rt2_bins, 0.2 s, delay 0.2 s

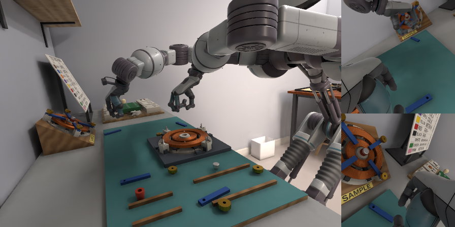R 897 -320 87, 0 2 -100, 37 -93 -1, 11, tips 24 36 133, 26 80 135, 9 54 93. L 587 -212 90, 0 0 -100, -98 -20 0, 21, tips 24 -29 133, 25 -87 135, 9 -54 93. Base. Camera 923 626 313, -30 -92 -25, -94 33 -9

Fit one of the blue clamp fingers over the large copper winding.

0 128 128 128 128 128 127 231 128 128 128 128 128 128 128 128 128 128 128 128 128 128 128 209 128 128 128 128 128 128 128 128 128 128 128 128
